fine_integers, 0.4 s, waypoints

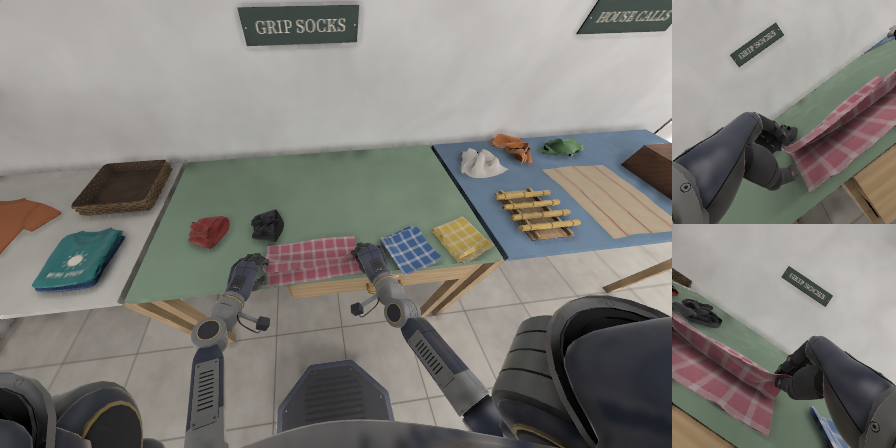R 466 -118 858, 66 21 -72, 71 13 69, 0, tips 15 43 124, 22 52 126, 6 49 126, -12 47 121, -28 49 109. L 444 177 854, 56 -19 -81, -79 17 -59, 32, tips 15 -23 125, 21 -70 126, 4 -70 126, -13 -71 122, -27 -73 109. Base. Camera 106 -9 1491, 61 -7 -79, -12 -99 0
46598,-11770,85769,16129,20095,8637,0,1522,4286,12446,2175,5210,12621,560,4868,12575,-1199,4657,12148,-2767,4896,10930,44399,17654,85407,-16690,21234,-7392,3158,1515,-2332,12457,2131,-6994,12559,388,-6986,12584,-1259,-7069,12183,-2746,-7262,10911,0,0,0

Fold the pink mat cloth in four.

46485,-11739,85640,16091,20073,8660,19,1896,7560,10681,1840,2982,11578,463,3917,12026,-1249,4748,12152,-2753,4926,10928,44334,17656,85321,-16689,21233,-7397,3130,1496,-2260,12456,2097,-6988,12545,391,-6995,12599,-1256,-7078,12181,-2739,-7294,10889,-12,11,1
